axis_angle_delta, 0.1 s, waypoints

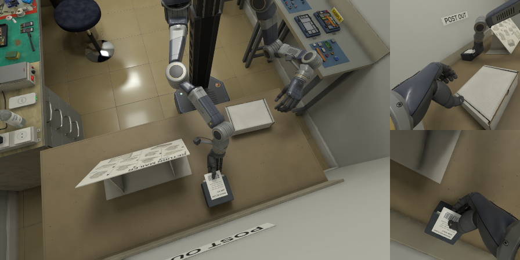R 776 -238 80, 88 -24 -41, -42 0 -91, 17, tips 15 29 125, 21 62 126, 4 61 125, -13 62 122, -28 66 109. L 549 163 159, 14 -48 -87, -79 47 -39, 50, tips 14 -14 124, 21 -79 125, 4 -80 125, -13 -80 122, -27 -82 109. Base. Camera 858 -378 983, -33 13 -94, 28 96 3

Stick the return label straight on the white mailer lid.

right position: -0.1 0.1 0.1; rotation: -0.46 -0.23 -0.86 0.8; gripper: 0.8; thumb: 0.0 0.5 0.0; index: 0.0 -0.5 0.0; middle: 0.0 -0.5 0.0; ring: 0.0 -0.5 0.0; little: 0.0 -0.6 0.0
left position: 0.0 0.1 0.0; gripper: 5.1; thumb: 0.0 0.0 0.0; index: 0.0 0.0 0.0; middle: 0.0 0.0 0.0; ring: 0.0 0.0 0.0; little: 0.0 0.0 0.0
base: 0.0 0.0 0.0
